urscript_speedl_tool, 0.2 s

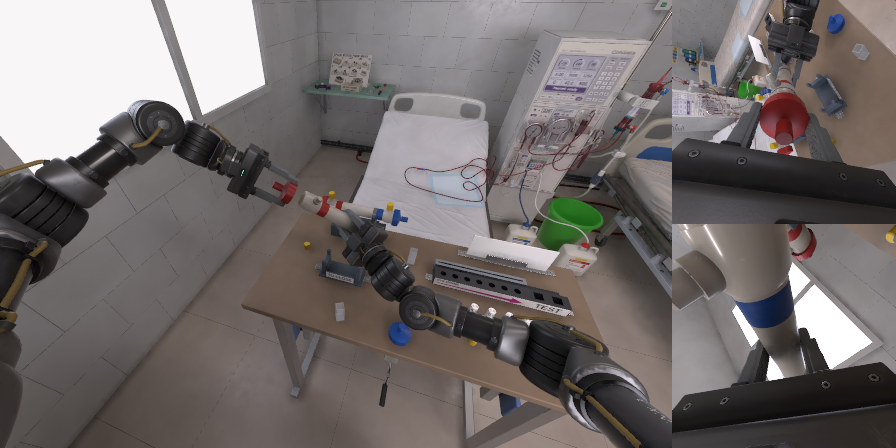R 24 457 533, -48 -7 87, -55 80 -24, 37. L -119 356 523, 82 58 4, -55 79 -26, 55. Base. Camera 679, 0 66 75, 100 0 0

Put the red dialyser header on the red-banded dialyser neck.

speedl(in_tool([0.000, 0.000, 0.000, 0.00, 0.00, 0.00]), a=5) # right
rq_move(255) # right
speedl(in_tool([-0.004, -0.004, 0.069, 0.02, 0.08, -0.11]), a=5) # left
rq_move(141) # left
set_base([0.000, 0.000, 0.00])
